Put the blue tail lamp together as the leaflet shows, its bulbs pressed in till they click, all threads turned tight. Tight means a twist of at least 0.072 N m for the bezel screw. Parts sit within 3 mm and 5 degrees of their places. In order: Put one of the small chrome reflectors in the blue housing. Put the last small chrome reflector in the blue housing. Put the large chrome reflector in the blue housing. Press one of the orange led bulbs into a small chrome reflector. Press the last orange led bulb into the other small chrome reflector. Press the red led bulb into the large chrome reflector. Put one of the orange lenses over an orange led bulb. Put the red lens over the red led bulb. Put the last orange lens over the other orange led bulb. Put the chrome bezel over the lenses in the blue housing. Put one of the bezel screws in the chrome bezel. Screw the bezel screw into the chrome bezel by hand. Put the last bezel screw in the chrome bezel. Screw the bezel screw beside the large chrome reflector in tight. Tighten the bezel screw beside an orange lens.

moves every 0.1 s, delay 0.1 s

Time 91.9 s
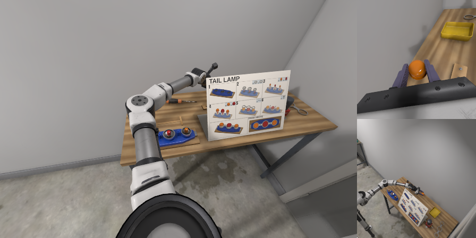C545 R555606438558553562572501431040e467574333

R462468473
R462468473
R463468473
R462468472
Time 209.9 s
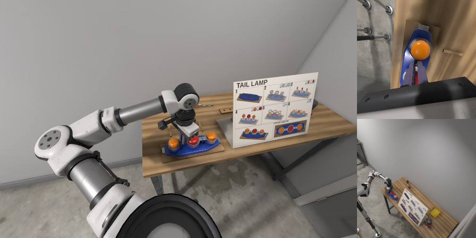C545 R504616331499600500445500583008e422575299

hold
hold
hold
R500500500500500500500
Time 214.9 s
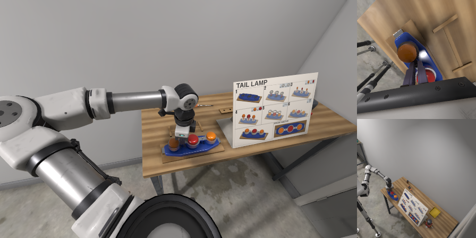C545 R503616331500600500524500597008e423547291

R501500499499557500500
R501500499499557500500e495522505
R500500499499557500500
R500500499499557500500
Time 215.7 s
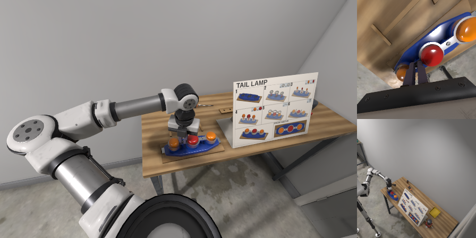C545 R504616331500600501597500477008e421563296

R499500499499556501500
R499500499499556501500
R499500499499557501500e501504502
R498500499499557501500e501497500
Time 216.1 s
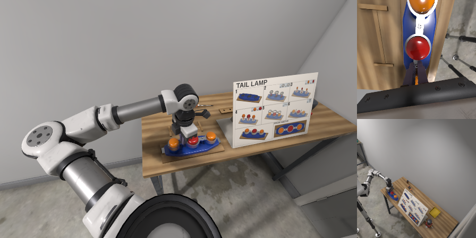C545 R504616331500600501539501408008e421570297

R498500500499556501500
R498500500499556501500
R498500500499556501500e499497499
R498500501499557501500e500493499
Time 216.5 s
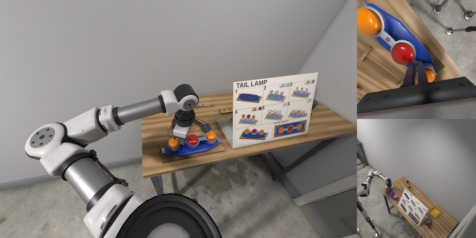C545 R504616331500600500458500409008e421572298

R499500501499557501500
R499500501500556500500e501499500
R499500501500556500500e500492498
R499500502500556500500
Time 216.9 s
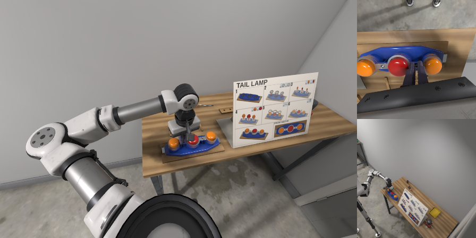C545 R504616330500600500405500470008e421571297

R500500502500556500500
R500500502500557500500
R500500502500557500500
R501500502500553500510
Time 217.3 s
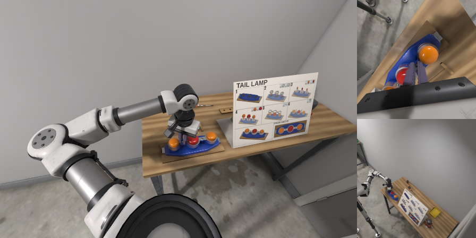C545 R503616330500600500409500541008e421573298

R501500501500533500504
R501500501500512500500
hold
hold
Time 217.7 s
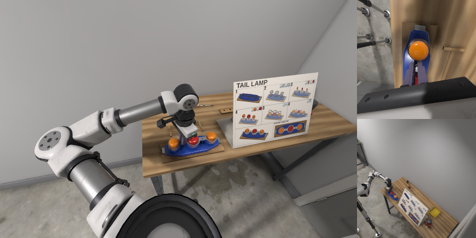C545 R503616331499600500449500586013e421576299

hold
hold
hold
R500496500501492500500e497482495
R500491500501484499500e498472493
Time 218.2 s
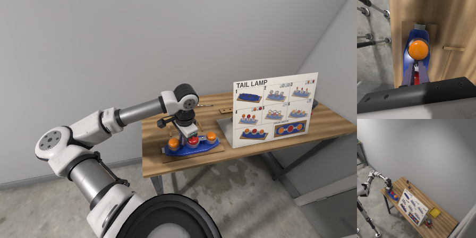C545 R503616331499600500449500586012e421576299

R500490500500480500500
R500494500500477500500
R500497500500465500500
R500499500500453499500
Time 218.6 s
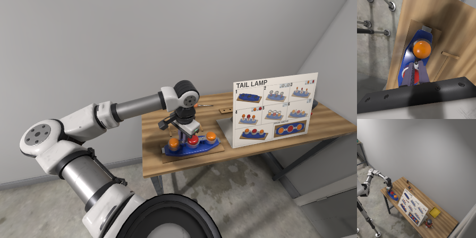C545 R504613331500600500427499569012e421567297

R500500500501446499500
R500500500501445500500
R500500500500445500500
R500500500500444500500
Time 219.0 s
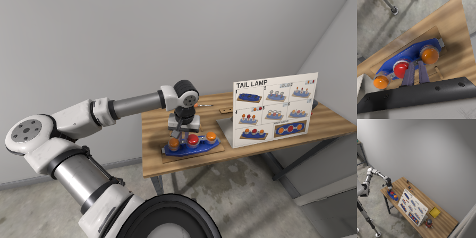C545 R504613331500600501401500511012e421560295

R499500500500444500500e500487495
R499500500501445499500
R500500500501445499500
R500500500500445500500
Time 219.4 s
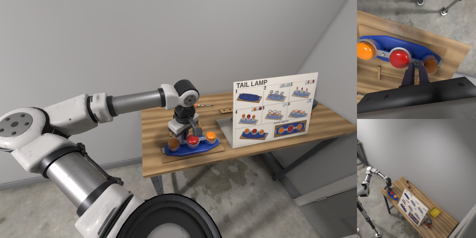C545 R503613331500600500431500428012e421554293

R500500500500444500500e503485496
R500500500500444500500e500499500
R500500500501445500500e499504501
R500500500501445500500e500499499
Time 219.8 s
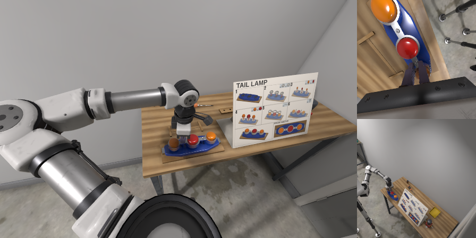C545 R504613331500600500506500400012e422549292

R500499500501444500500e499501500
R500499500500444500500
R500500500500445499500e500502500
R500500500501445500500e499501499
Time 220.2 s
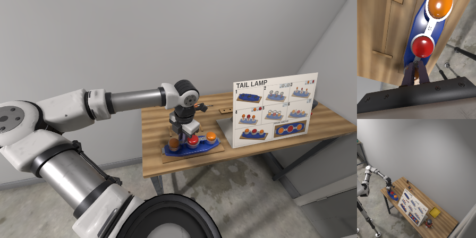C545 R504613331500600500577500436012e423548292

R500500500501445500500e500502500
R500500500500444500500e500499500
R500500500500444500500e499503501
R500500500501444500500e500502501
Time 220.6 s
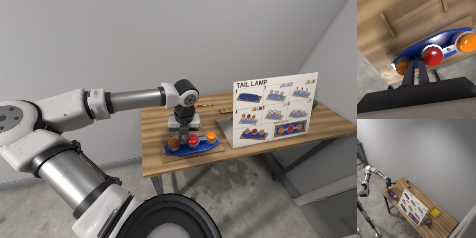C545 R504613331500600500599500512012e422549292

R500500500501445500500e501498499
R500500500500447500500e500501501
R500502500500456500500
R500504500500465500500e501496499
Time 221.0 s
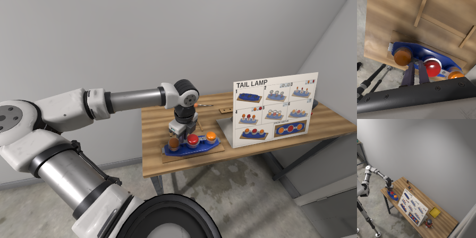C545 R504613331500600501568500574012e422549292

R500506500500470500500
R500507500500472500500
R500506500500472500500
R500504500501474500488
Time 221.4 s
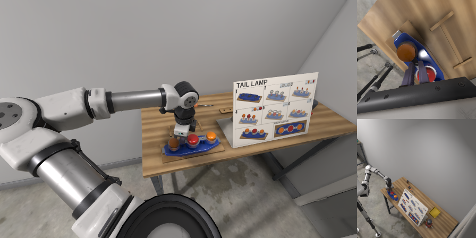C545 R504615331500600500517500599012e423546291

R499502500500484500500
R500501500500494500500
hold
R500500500500504500500
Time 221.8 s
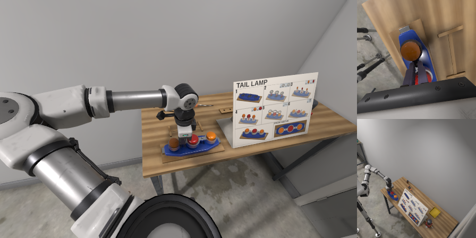C545 R504616331500600500492500600008e424543290

R500500500500523500500
R500500500500544500500e494520505
R500500500500555500500
R500500500499557500500
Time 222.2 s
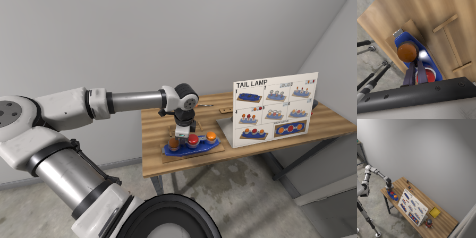C545 R504616331500600500524500597008e423547291

R500500500499556500500
R500501500499556500500
R500501500500557500500e497521505
R500501499500557500500
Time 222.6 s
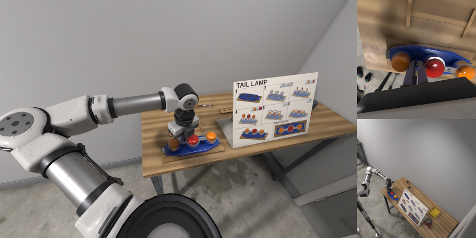C545 R504616331500600500588500548008e421556294

R500501499499556500500
R500501499499556500500
R500501499499557500500e500519505
R500501499499557500500
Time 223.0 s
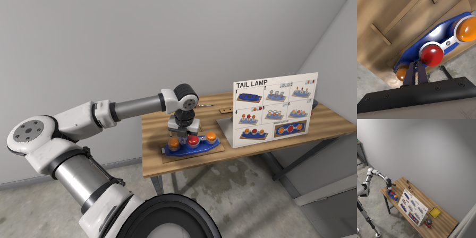C545 R504616331500600501594500467008e420563296

R500501500499556501500
R500501500500556501500
R500501500500557500500
R499501500499557500500e498499498
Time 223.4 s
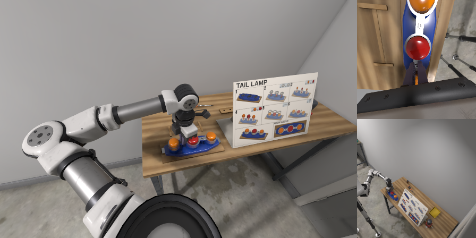C545 R504616331500600500548500413008e421570298

R499501500499556500500
R499501500499556500500
R499501500500557501500e501501501
R499501501500557501500e500492499
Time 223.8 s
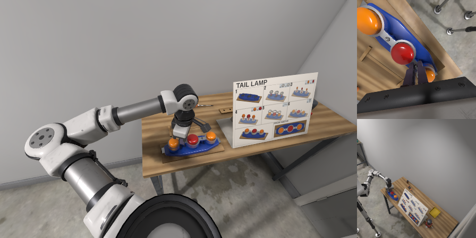C545 R504616331501600500458500409008e421572298

R500501501500556501500
R500501501499556500500e500504501
R500501501499557500500e500494499
R500501501500557500500
